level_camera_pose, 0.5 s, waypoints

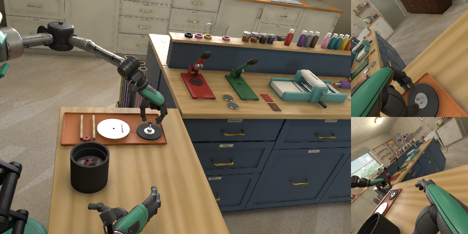R -25 649 555, -42 26 87, 90 0 44, 96, tips 15 -37 106, 21 130 107, 4 131 109, -13 131 104, -31 124 85. L 29 689 970, -1 100 0, -100 -1 -9, 35, tips 15 -22 124, 24 -72 126, 6 -71 125, -10 -40 66, -21 -39 60. Camera 1622, 10 56 82, 98 -17 0
R494662389458526587590500544096t500500500i500500500m500500500r500500500l500500500 L507672492499600500400499491035t500500500i500500500m500500500r500500500l500500500

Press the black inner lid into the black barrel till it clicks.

R484665397l500501498 L507681493499600499400499491035
